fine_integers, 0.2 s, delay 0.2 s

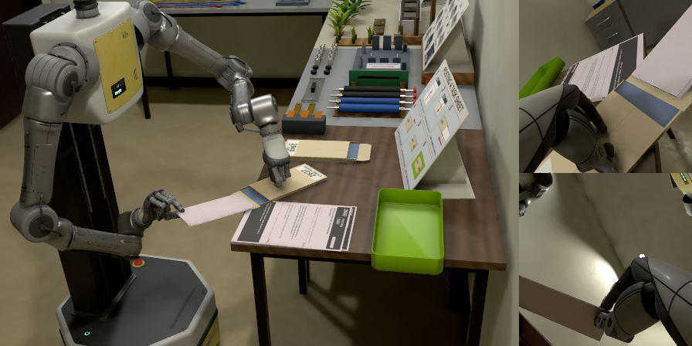R 319 -157 25, 94 -35 0, 3 8 100, 0, tips 17 41 133, 19 54 135, 7 49 68, -11 47 60. L 540 63 9, 1 -1 -100, -57 82 -1, 6, tips 17 -34 120, 19 -67 120, 7 -47 77, -11 -44 68. Base. Camera 1047 -1528 1000, -29 82 -49, 95 29 -7
31916,-15679,2491,13063,9942,8690,0,1711,4145,13338,1888,5428,13461,719,4854,6786,-1104,4695,6017,53951,6336,921,-9459,29920,-110,615,1718,-3422,12010,1874,-6660,12027,698,-4654,7660,-1060,-4363,6833,0,0,0

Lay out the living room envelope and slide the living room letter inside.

32342,-15398,3086,13018,10050,8782,0,1212,7248,11838,2470,2239,11513,718,4803,6821,-1102,4634,6056,53789,6441,247,-9471,29939,5,922,1640,-3291,12133,1790,-6868,12250,701,-4659,7243,-1059,-4418,6392,12,16,3
